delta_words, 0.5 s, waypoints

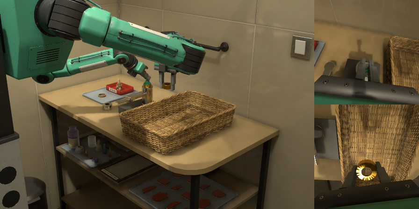R 45 567 1655, 0 100 -1, 83 0 -56, 46. L -49 589 1860, 54 68 49, 67 -1 -74, 8. Base. Camera 771, 0 37 93, 100 0 0

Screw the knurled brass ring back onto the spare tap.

R right 0 close 10 L left 2 up 1 tipnear 1 tipleft 1 open 28 B500500500
